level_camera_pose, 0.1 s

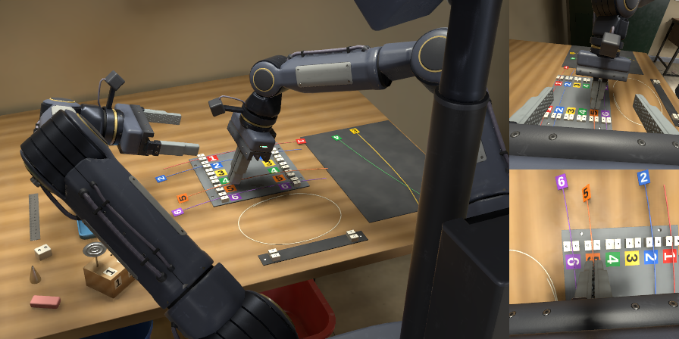R -46 779 1166, -33 94 -5, -37 -8 93, 1. L -139 668 1142, 89 31 33, 35 -1 -94, 110. Base. Camera 807, -1 55 84, 100 1 0
R489695541467594495463492593001 L465667536589531533535499406110 B500500500

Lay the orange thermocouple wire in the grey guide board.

R489695542467594495464492593005
